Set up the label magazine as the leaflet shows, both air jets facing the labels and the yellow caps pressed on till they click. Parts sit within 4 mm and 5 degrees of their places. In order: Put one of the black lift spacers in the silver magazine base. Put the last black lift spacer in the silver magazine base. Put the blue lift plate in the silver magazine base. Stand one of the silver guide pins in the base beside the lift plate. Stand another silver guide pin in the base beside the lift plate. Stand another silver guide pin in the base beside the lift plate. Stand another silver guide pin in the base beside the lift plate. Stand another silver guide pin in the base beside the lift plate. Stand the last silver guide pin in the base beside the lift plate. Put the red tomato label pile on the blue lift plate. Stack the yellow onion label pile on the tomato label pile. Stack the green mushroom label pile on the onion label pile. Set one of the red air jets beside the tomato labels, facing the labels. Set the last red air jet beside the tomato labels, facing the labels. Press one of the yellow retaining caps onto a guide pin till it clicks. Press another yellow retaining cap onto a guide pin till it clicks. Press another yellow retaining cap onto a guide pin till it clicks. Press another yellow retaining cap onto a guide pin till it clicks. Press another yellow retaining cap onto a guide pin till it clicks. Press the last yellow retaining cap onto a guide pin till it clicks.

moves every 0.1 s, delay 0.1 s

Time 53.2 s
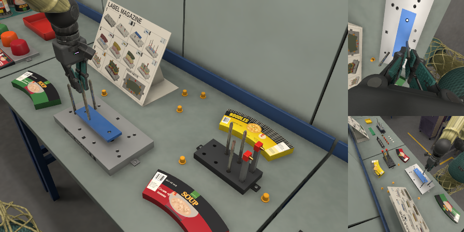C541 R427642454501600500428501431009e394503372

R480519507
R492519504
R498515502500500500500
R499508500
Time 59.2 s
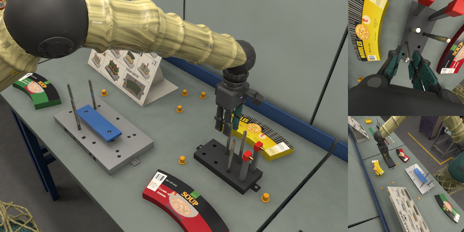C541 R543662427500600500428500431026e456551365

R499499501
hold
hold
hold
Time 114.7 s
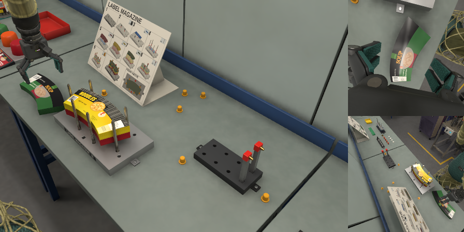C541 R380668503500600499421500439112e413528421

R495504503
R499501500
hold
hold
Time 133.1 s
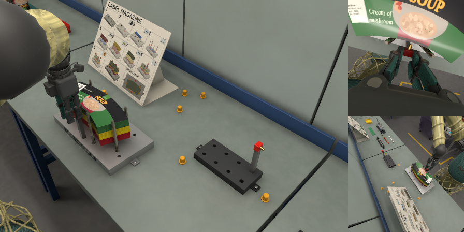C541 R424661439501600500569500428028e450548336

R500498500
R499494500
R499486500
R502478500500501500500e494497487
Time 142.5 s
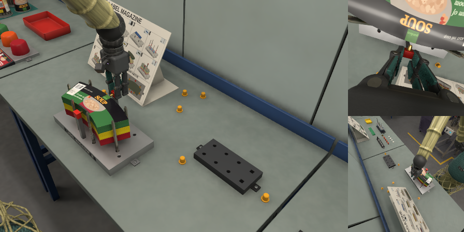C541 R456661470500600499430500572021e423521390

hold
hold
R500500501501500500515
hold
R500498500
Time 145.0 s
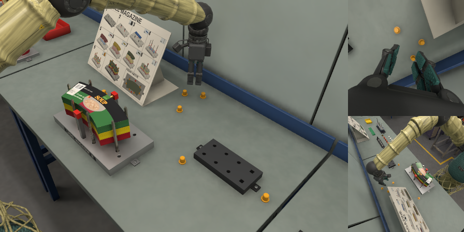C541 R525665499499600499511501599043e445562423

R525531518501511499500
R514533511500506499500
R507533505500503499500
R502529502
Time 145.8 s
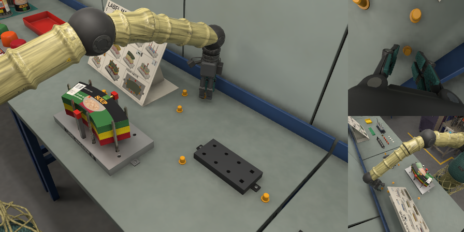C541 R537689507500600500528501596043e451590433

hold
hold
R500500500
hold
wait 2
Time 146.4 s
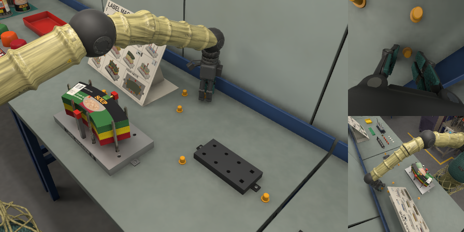C541 R537691507500600500528500596043e451591433

hold
R500500500500500500464
hold
hold
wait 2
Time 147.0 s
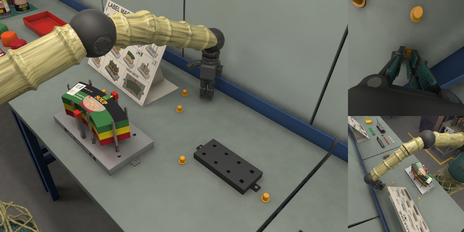C541 R537691507500600500528500596016e451591433

hold
R498494500
R497485498
R490479493
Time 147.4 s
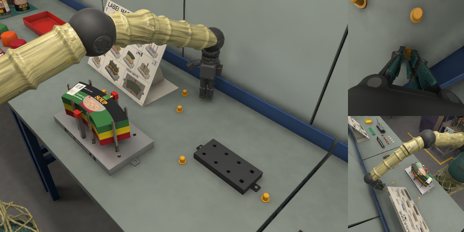C541 R536689507500600500528500596015e451590433

R479479485
R470479478e489447479
R463478472
R460477469
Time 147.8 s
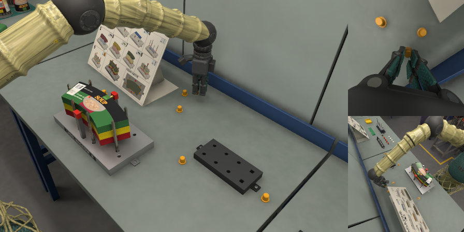C541 R527680500501600500528500596015e448573428

R459476469
R458476470
R458477469
R459477468e476458474
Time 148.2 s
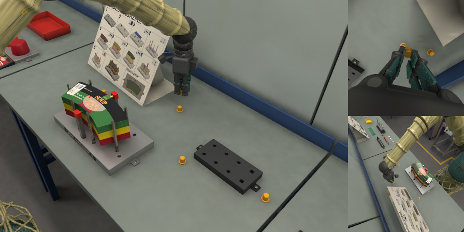C541 R509671487501600501528499596015e438549418

R460477469e476461473
R460478470499500501500e474463475
R459477470e472464475
R459477469e471467474
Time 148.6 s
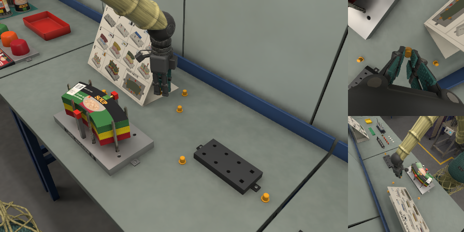C541 R489660472501600501528499596015e424527404

R459477469e470468473
R460478469e469470473
R460478470e468472472
R459479469e467474471
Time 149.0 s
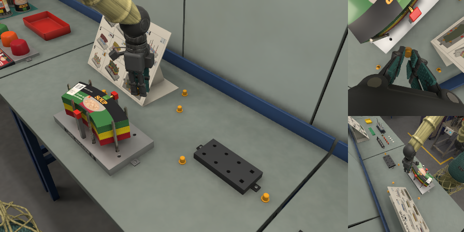C541 R471651459501600501528499596015e410514392

R458481468e466476471
R458483468e466478471
R457483469e464480469
R460486471e467483471
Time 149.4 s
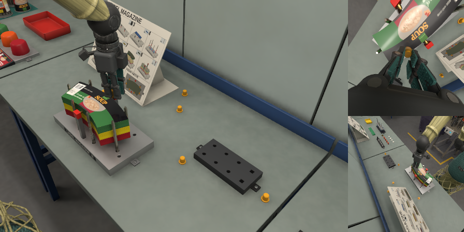C541 R453643445501600501528499596015e394504378

R465490475e472487476
R474500481e482492485
R483513487e495498497
R491519493e504502505
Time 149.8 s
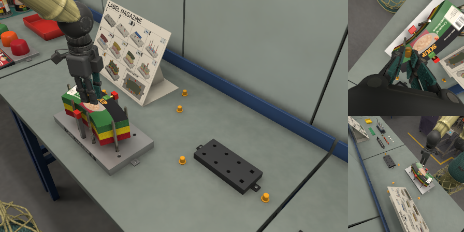C541 R441643436500600501528499596015e386500372

R496517497e507503508
R499511500e506502506
R499505500e503501503
Re500500501
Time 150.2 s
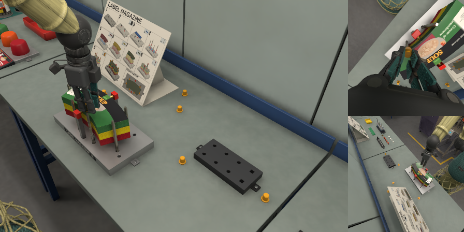C541 R440648435500600500528500596015e388501374

hold
hold
R501504500
R502508500
R501510500
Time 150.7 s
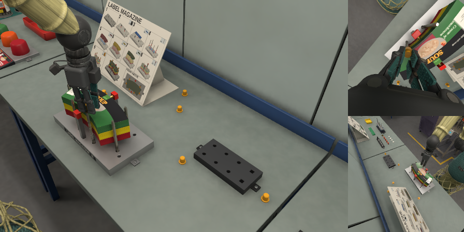C541 R440649435500600500528500596015e389501375

R500510500500500499500
R500509500
R500508500
R500505500
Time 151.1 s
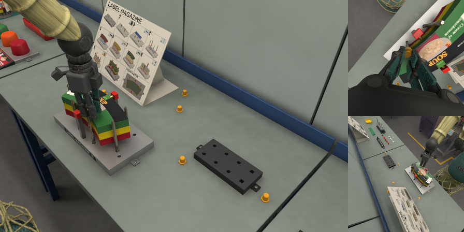C541 R441654435500600500528500596015e391503379

hold
hold
hold
R500502500499500500517
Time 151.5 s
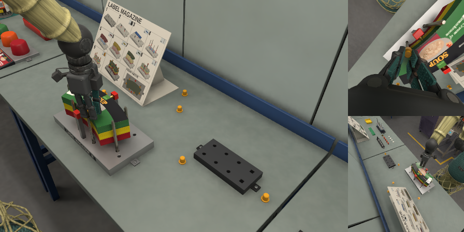C541 R441654435500600501528499596015e391503378

R500501500
R500500501
R500496501e501499494
R503487499e498497488
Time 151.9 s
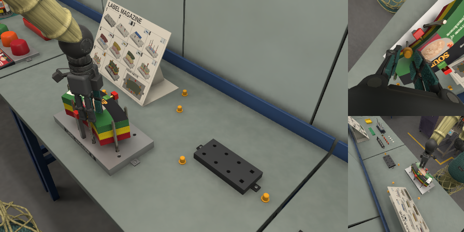C541 R441654435500600500528500596032e391503379

R508480496500501500511
R516480493
R524484491500501500500
R536492488500502500500
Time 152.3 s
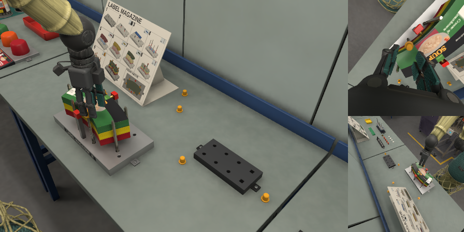C541 R444648433500600500529500596043e390501373

R542502484500503500500
R546507483500503500500
R549508482e531513492
R550509481500502499500e532515492
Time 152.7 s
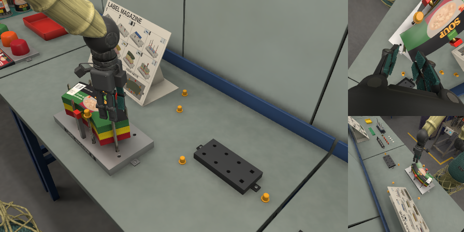C541 R462647427500600500532500595043e399505369

R549511481500503499500e531516494
R548512482500503499500e531517496
R548512483500503499500e530518496
R549512482500503499500e530519496
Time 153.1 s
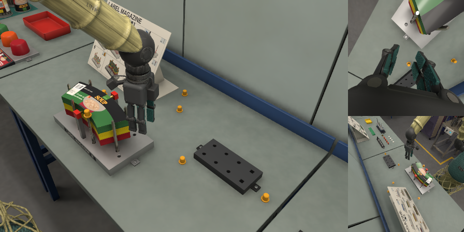C541 R486652418499600500536500593043e417514365

R549512481500503499500e530520495
R549512481499503499500e530521495
R549512482500503499500e530523496
R549512483500503499500e529524496
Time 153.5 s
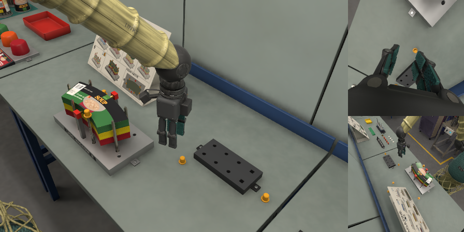C541 R504657410500600500540500592043e427521362

R548512482500502499500
R549512481500502499500
R549512482500503499500
R549512483500503499500
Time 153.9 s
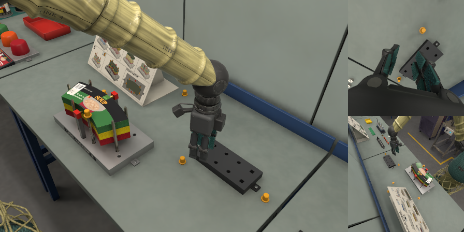C541 R526662402499600500543500590043e439532360

R549512482500503499500
R549513482500503499500
R549513482500503499500e527536496
R549512482500503499500
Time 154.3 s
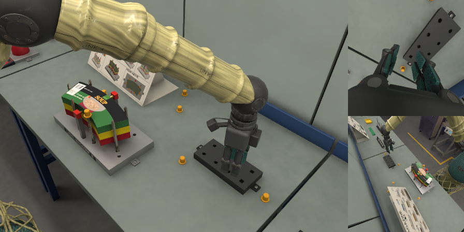C541 R550668393499600500548500588043e454550359

R547512483500502499500
R541515486500502499500
R531518489500502499500
R520523493
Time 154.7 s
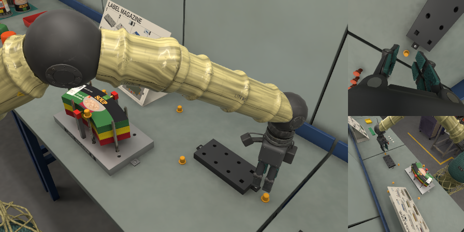C541 R567673386499600500551501586043e462562359

R510527498
R503528501
R500526501
R499521501
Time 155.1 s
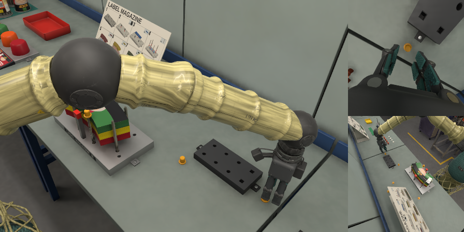C541 R573684384499600500551500586043e468573361

R499514501
R499507501
hold
hold
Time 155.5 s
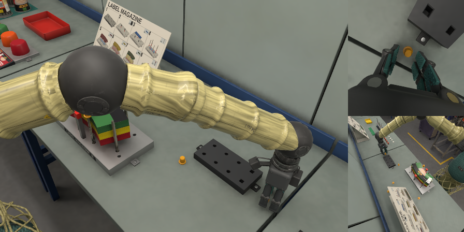C541 R573691384500600500551500586043e469577362

hold
R499499500
R499499500500500500464
hold
hold
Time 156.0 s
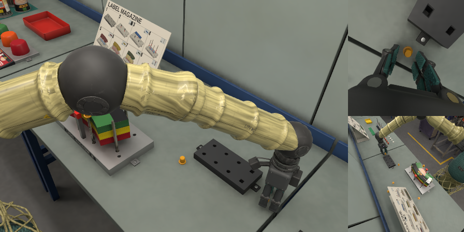C541 R573691384500600500551500586042e469576362

hold
hold
hold
R498494501
R497485502
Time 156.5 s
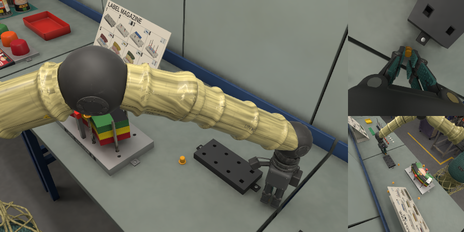C541 R573691384500600500551500586015e469576362

R489477504500498500500e492480494
R478474508500496500500e486470492
R466475513500494500500e481462494
R457477517499492500500e478459496
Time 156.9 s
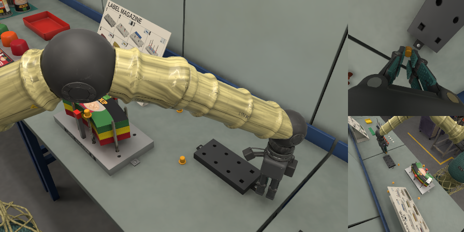C541 R564681387501600500547499588015e463563359

R453478519499490501500e476459497
R451478520500490501500
R451479519500490501500
R451479519500490501500
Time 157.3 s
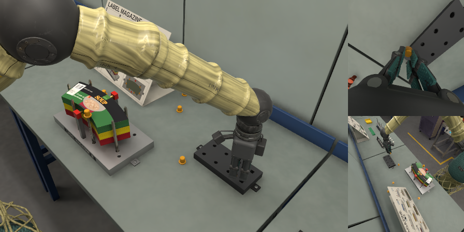C541 R546673394501600500535499594015e455550358

R451480519500490501500
R451479519500490501500e474471497
R451479519500490501500e473472496
R451479520500490501500e473474497
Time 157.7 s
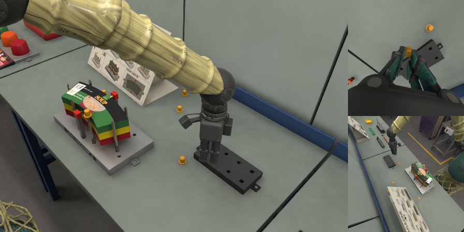C541 R525664402501600500521499598015e442535357

R451479520499490501500e473475498
R452480519499491501500
R451480520500491501500
R451479520500490501500
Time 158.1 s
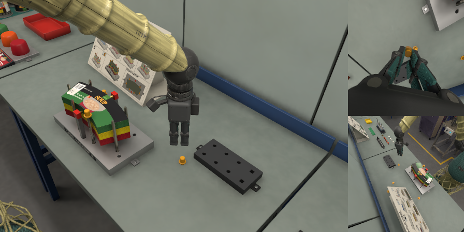C541 R502655412501600500505500600015e427521356

R451479519500490501500
R452480519500490501500e474483495
R452480519500490501500e474484494
R453480519500490501500e474485496
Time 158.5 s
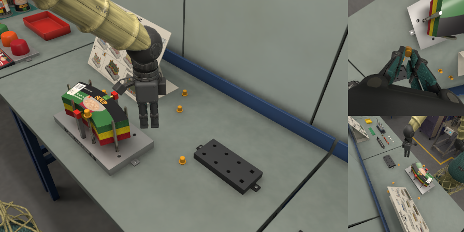C541 R484647419501600500492500600015e417514356

R455482519500491501500e476487497
R461488516500492501500e482491498
R470499513500494501500e490495501
R480512509500496501500
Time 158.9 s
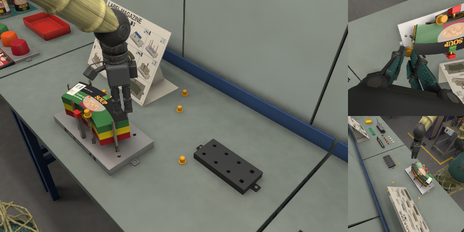C541 R465641426501600500479500598015e406508355

R489519505
R496518503500499501500
R498512501
hold
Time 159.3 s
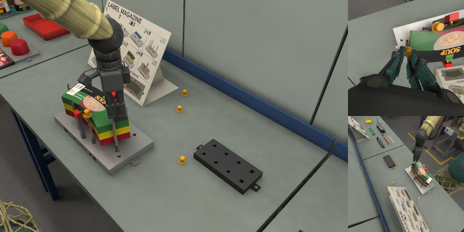C541 R461648428500600500476500597015e407508358

R500500500
hold
hold
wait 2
R500504500
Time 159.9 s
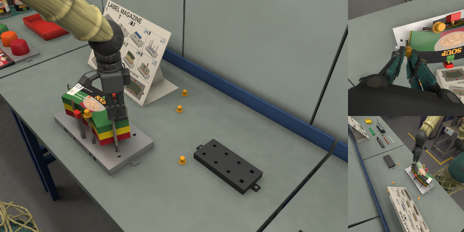C541 R461648428500600500476500597015e408508359

R501508499
R501510499
R500510500
R499509500
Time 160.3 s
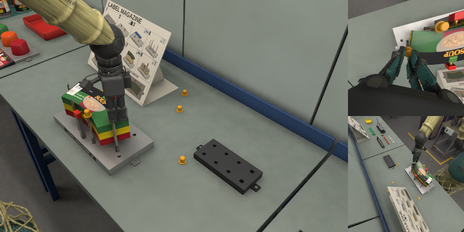C541 R462651428500600500476500597015e409509360

R499508500
hold
R500502500
hold
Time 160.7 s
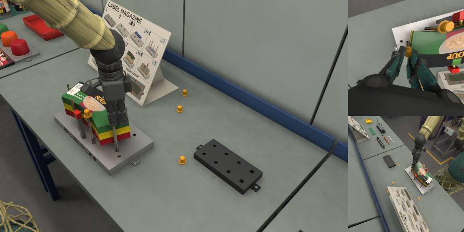C541 R461654428500600500476500597015e411510362

hold
R500501501500500499516
R500500500
R499498500
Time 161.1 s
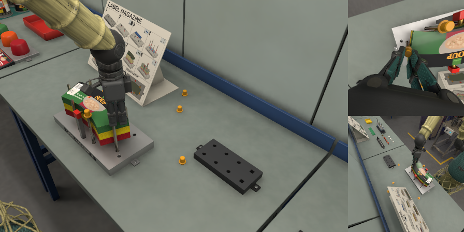C541 R462655428500600500476500597030e410510362

R499495500
R502488500
R506480500500500500511e496498486
R515477499
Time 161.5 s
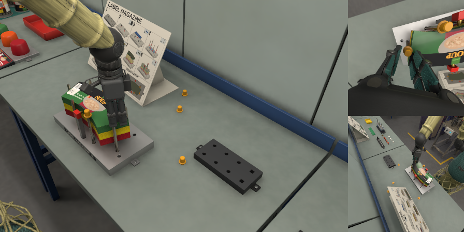C541 R462652428501600500476500597032e409509361

R525481498
R531494497
R534508497
R538521497
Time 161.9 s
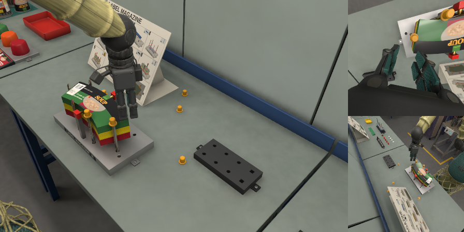C541 R471645427500600500476500597043e411511356

R541529497
R542534496500500500500e538527508
R543534496e538529507
R543534496e536529508
